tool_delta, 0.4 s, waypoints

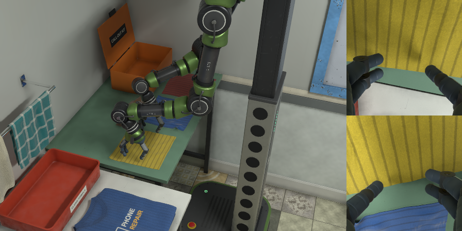R -101 1358 1691, -10 99 4, -92 -11 38, 59, tips 0 -39 145, 12 37 146, -12 37 146. L -168 1357 1495, -11 99 5, 95 12 -28, 59, tips 0 39 146, 12 -37 146, -12 -37 146. Base. Camera 1401, 1 60 80, 100 -1 0

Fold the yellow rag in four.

R502496501501499492501t500500500i500500500m500500500 L501505500499500504501t500500499i500500500m500500500 B500500500
